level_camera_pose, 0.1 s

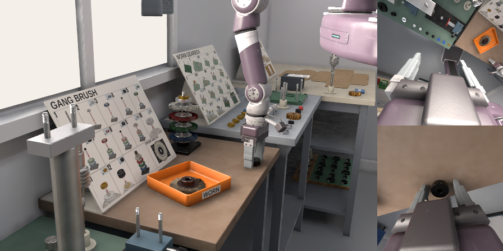R 213 483 1219, 0 100 0, 55 0 84, 64. L -44 8 625, 0 100 0, 11 0 99, 94. Base. Camera 497, 0 29 96, 100 -1 0
R553621555500600500555500584064 L489502406500600500511500599094 B500500500

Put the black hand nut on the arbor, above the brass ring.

R553621555500600500556500583024
